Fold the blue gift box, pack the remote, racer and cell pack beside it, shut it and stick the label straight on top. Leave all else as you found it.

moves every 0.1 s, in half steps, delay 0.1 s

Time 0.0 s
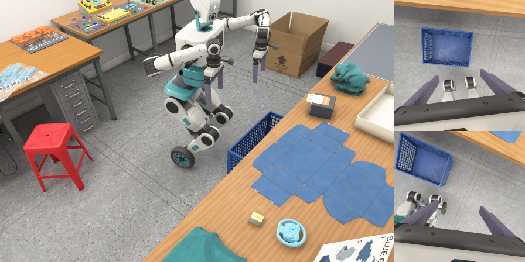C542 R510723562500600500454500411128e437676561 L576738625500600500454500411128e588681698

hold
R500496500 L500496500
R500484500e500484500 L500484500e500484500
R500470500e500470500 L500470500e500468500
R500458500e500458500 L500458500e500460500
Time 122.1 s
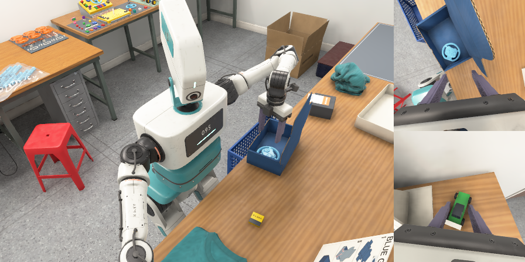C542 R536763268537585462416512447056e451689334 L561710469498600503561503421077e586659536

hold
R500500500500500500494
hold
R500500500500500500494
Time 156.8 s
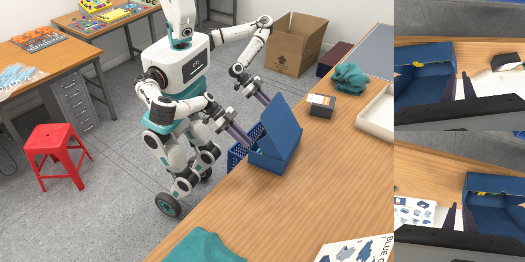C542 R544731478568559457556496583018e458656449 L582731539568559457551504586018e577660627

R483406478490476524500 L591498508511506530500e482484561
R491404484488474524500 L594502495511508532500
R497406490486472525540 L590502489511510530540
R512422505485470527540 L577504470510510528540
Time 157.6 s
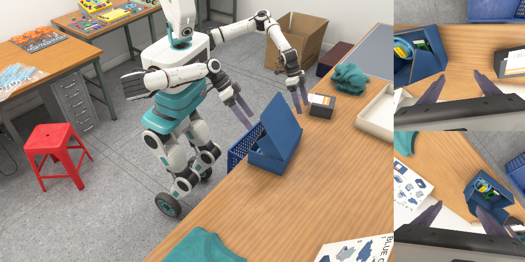C542 R545694476556577470513527595105e444633457 L618731532527590465556515582090e577657627

R573478569485468527500 L495518408505506517500
R571476569485466527500 L475524411505504511500
R571476567484466525500 L459528414504502505500
R551482548488478516500 L455528421501500502500
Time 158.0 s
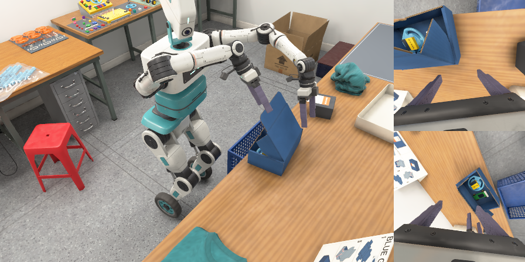C542 R559690489547584473487537592105e466627469 L618734515513594468557519580110e576663601

R520494521495492505500 L457526429
L467518447500500500500
L478510467
L492506486
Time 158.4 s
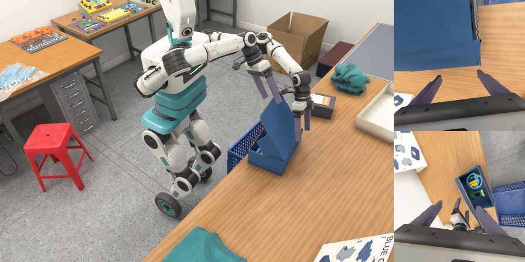C542 R567687498542587473471541587105e475626476 L608740497511595469557520580110e571667586

hold
hold
R512516490 L498530494
R521532486 L497556488
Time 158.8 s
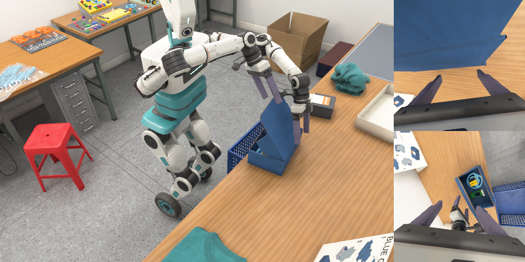C542 R567687498542587473471541587105e475626476 L607741495511595469557520580110e570668585

R507544496 L495550489
R486544508 L493524498
R480538510 L494506502
R487538506 L494506502501500502500
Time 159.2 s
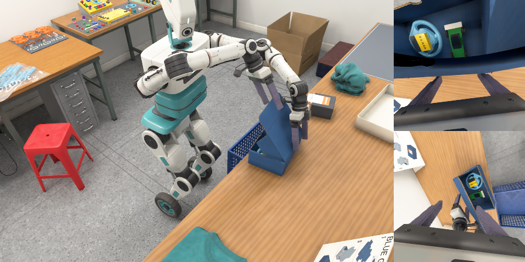C542 R568694497542587474471540587105e476629475 L606750493511594469557520580111e569673582

R492542502498500501500e502502501
R494546502
R496550499
R496554499
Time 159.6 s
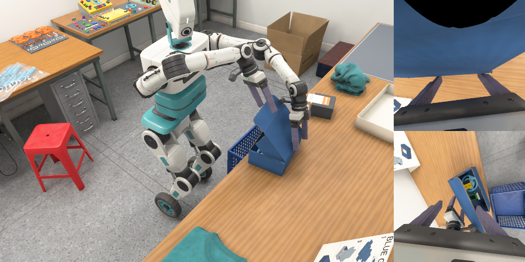C542 R564700500542587476469539587105e475629473 L606750493512594469557520580110e569673582

R494554500
R492552502
R490554503
R490556503
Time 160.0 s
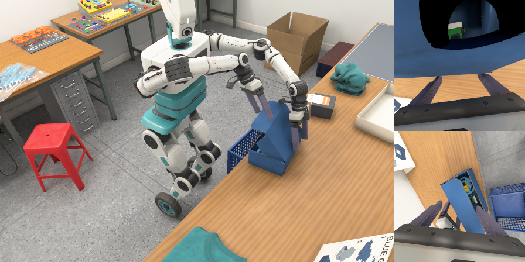C542 R562711501542587475470540587105e477632473 L606750493511594469557520580110e569673582

R496560501
R503560497497502497500e523516508
R515558487495502495500
R526556482
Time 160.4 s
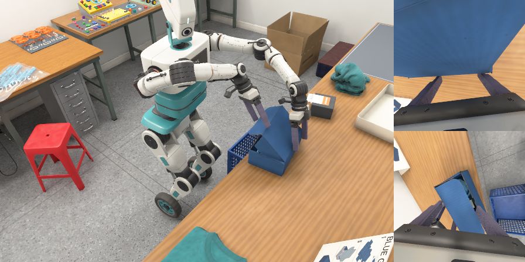C542 R560723502543586474471541587105e481635473 L606750493511594469557520580110e569673583

R541556474502498501500
R551548473507496504500
R544536477508496506500
R520514488505498503500
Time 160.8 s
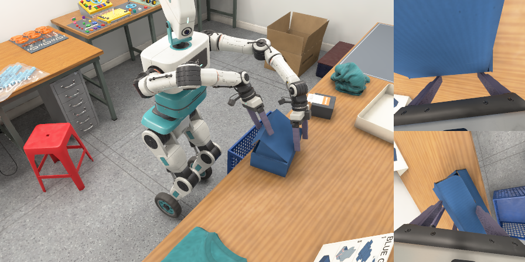C542 R566733498542586472471542586105e486641474 L606750493512594468554520581111e569673582

R507502496
hold
R501500498
hold
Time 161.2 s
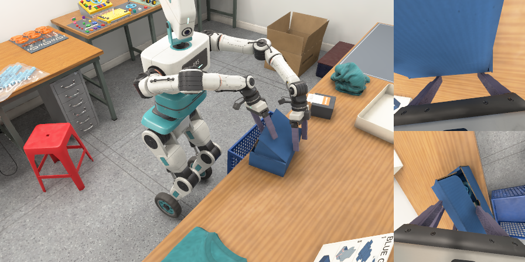C542 R568734497541588475470539587105e487644473 L606750493511594468556521580111e570673583

R499502498501500502500
R495512495508498512500
R488522495513496525500 L495498505
R488528495517498531500 L506468515502500501500
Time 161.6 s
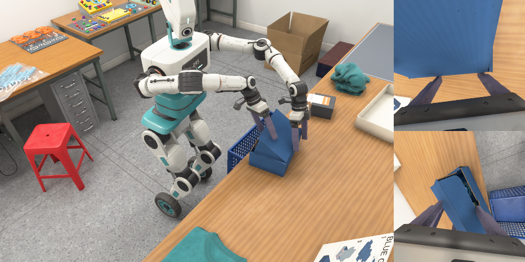C542 R568735497537590478467535587106e486645472 L606750493511594468556521580111e570673583

R491528496519500530500 L518436528502496501500
R494518502514500519500 L530438554500496500500
R496512501507500510500 L535464580e528464577
R496512501508500512500 L540478593
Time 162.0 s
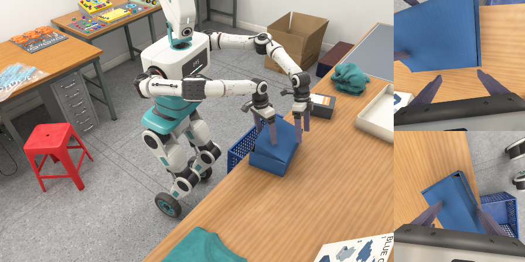C542 R566739496520597488460519590105e489651471 L609740500512594469554520582110e572667589

R495516504512500520500 L538478593
R495520504515500525500 L538480593
R495520504515500525500 L537480587
R497516503515500523500 L521490554
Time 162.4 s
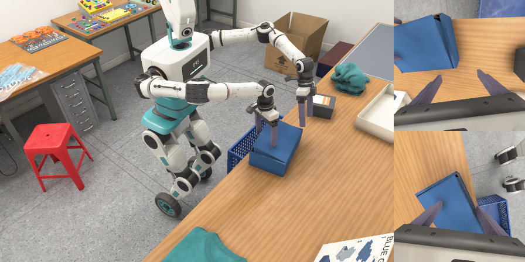C542 R566741496510599494459510591105e493656473 L616735518512594469554520582110e577662608

R497514503514500519500 L507496517
R497510503510500512500
R497508503504500507500
hold
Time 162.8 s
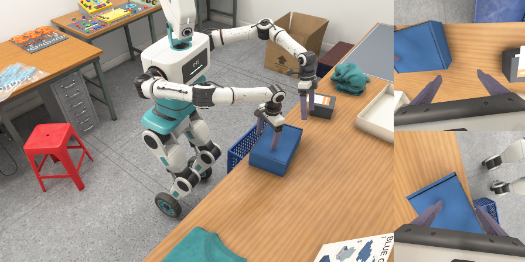C542 R565744497495600503459495591105e498663477 L620733527511594469554520582110e578662614

L500502500
R496506501503500503500
hold
hold
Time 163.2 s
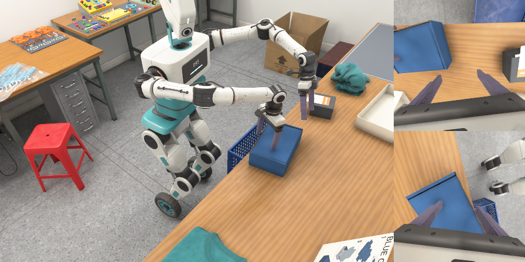C542 R566744497493600504459494591105e498663477 L620733527511594469554520582110e578662614

R497506503
hold
hold
L501500498
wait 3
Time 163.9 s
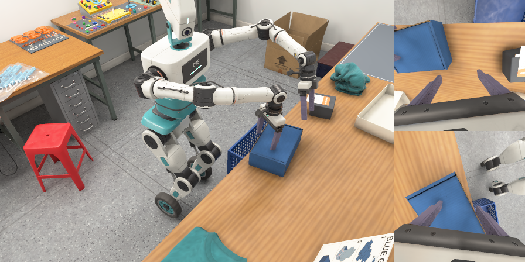C542 R566744497493600504459494591105e498663477 L620733527511595469554520582110e578662614

R485476500 L509502531508522492460
R470450496500500500500 L517502560514542484460
R443452489e447450452 L519500574515550481460
R417476484499500496500e429450439 L519502574517550481500
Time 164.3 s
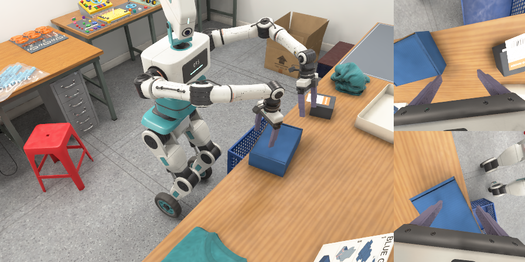C542 R561737496494600503459494591105e495659475 L623733535513595473571510570103e578661618

R407488480499500496500e420464435 L520504571517550481460
R405490481499500496500e417472442 L520502571517550481463
R405490481497500497500 L520500573517550481500
R405490479497500497500 L518502572517552481500
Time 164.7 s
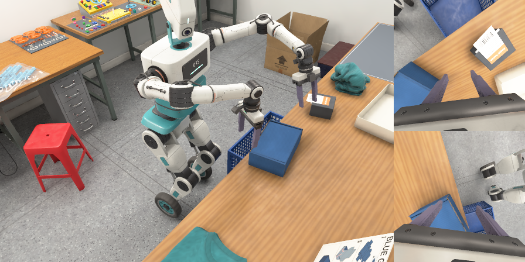C542 R541735491498600502459497591105e478650461 L627734551519596479592490538070e577661629

R407490478497500497500 L519502569517552481500
R407492478498500499500 L521500569517550481500
R405492481498500499500 L519500569517550481500
R407490480497500497500 L519502569517550481500e482500555
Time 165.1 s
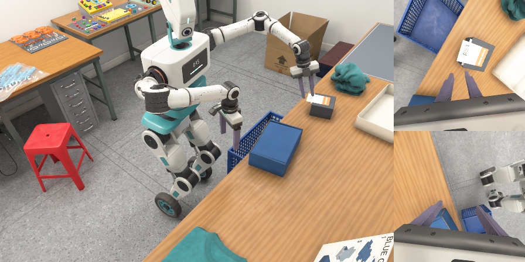C542 R523733487501600500458500591105e458647452 L631734565525595483597475503034e575661640

R407490478497500497500 L521500569517550481500
R407490478498500499500 L520500565515546481500
R414492481498500499500e400518493 L511500540509528489500
R425492484496500499500 L504502513505510496500
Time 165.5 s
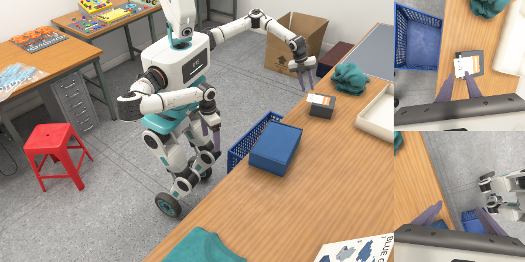C542 R500730483505600498458504591105e435650447 L636734581534593483585463462034e571663653

R449494487 L500500500
R473498491498500501500
R489500497
hold
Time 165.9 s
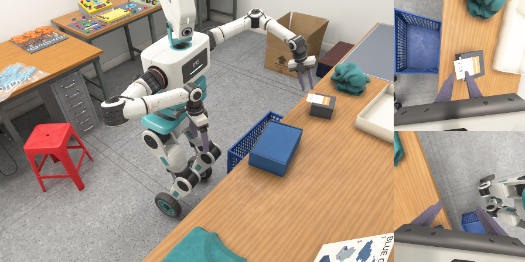C542 R491729481506600496458506591105e421654447 L636734582534593484583463460034e571663654

hold
hold
L513534496
L525566493
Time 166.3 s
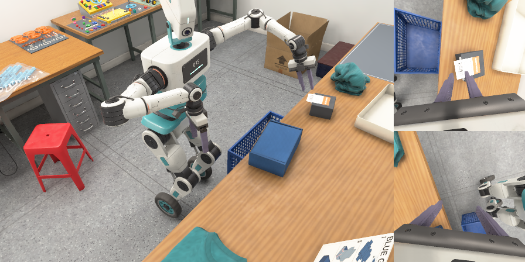C542 R490729481506600496458506591105e421654447 L636734581534593484584462460034e571663654

L523568494
L513548496
L511522495
L513504494
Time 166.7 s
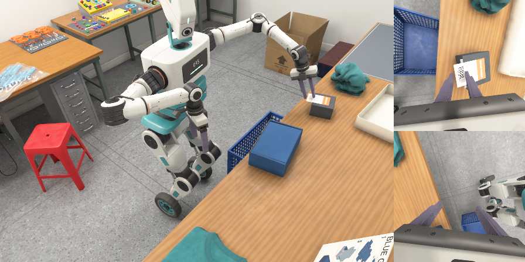C542 R490729481506600496458506591105e421654447 L640747580533593484584463460034e573667649

L509490495
L505482496
L509480495
L511484495
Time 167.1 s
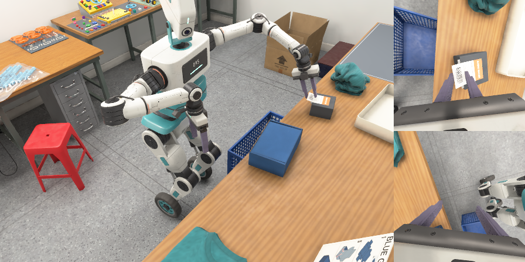C542 R490729481506600496458506591105e421654447 L642746580533593484584463460034e574667648

L509488495
L507488496
hold
hold
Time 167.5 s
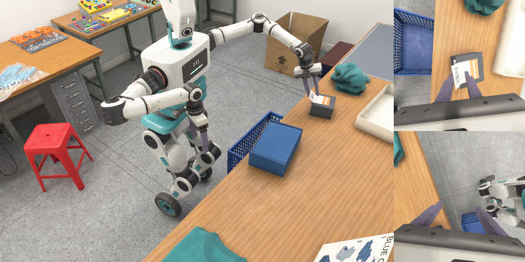C542 R490729481506600496458506591105e421654447 L644742578534593484584463460034e574666646

L500500500500500500466
hold
hold
hold
hold
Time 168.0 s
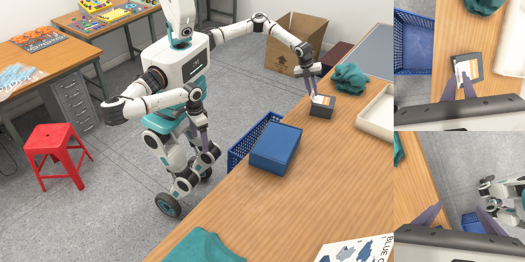C542 R490729481506600496458506591105e421654447 L644742579534593484584463460018e574666646

hold
hold
hold
L504496499
L504486499
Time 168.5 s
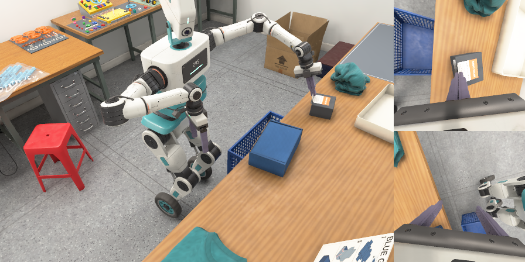C542 R490729481506600496458506591105e421654447 L644742578534593484584463460000e574666646

L505472496e498484499
L507464496
L505462496
L504456499
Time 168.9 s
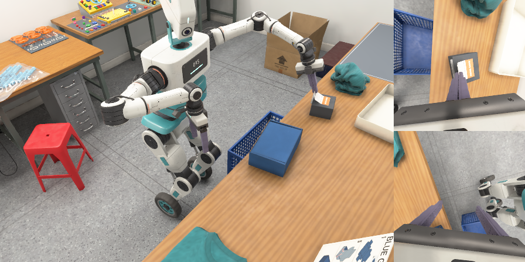C542 R490729481506600496458506591105e421654447 L645736578534593484584463460000e574663646

L502450499
L500444500
L500448500
L500454500
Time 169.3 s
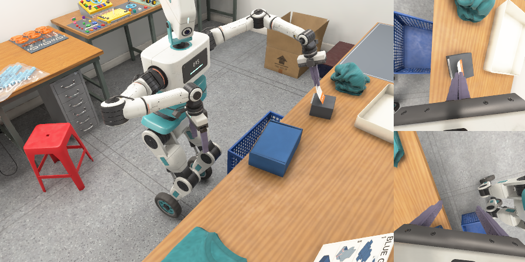C542 R490730481506600496458506591105e421654447 L645724578534593484584463460000e573660646

L500468500
L500482500
L500494500
hold
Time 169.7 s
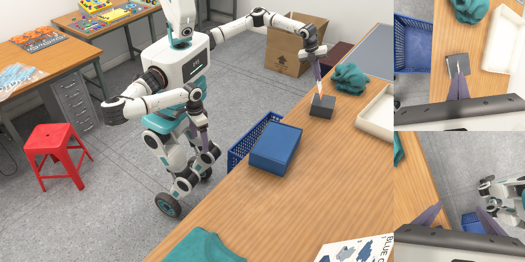C542 R490730481506600496458506591105e421654447 L645718578534593484584463460000e573658645

hold
L473496464500502500500
L447490428500504500500e502482477
L436486414499504498500e503476466
